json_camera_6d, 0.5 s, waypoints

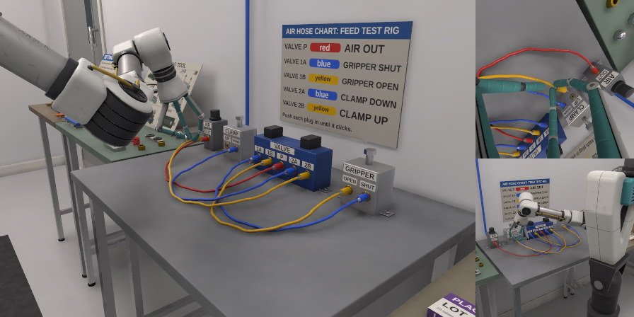R -135 -58 1147, 27 78 57, 61 -59 52, 15, tips 0 -27 168, 8 -1 195, -8 -1 195. Base. Camera 1227, -1 -95 -31
{"arm": {"position": [-0.135, -0.058, 1.147], "rotation": [-0.742, -0.206, 0.638, 0.614, -0.592, 0.522], "gripper": 0.015, "thumb": [0.000, -0.027, 0.168], "index": [0.008, -0.001, 0.195], "middle": [-0.008, -0.001, 0.195]}, "base": [0.000, 0.000, 0.000]}

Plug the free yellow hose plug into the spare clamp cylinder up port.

{"arm": {"position": [-0.084, -0.033, 1.181], "rotation": [-0.604, -0.242, 0.760, 0.730, -0.552, 0.404], "gripper": 0.023, "thumb": [0.000, -0.027, 0.167], "index": [-0.012, -0.004, 0.186], "middle": [0.013, -0.004, 0.186]}, "base": [0.000, 0.000, 0.000]}
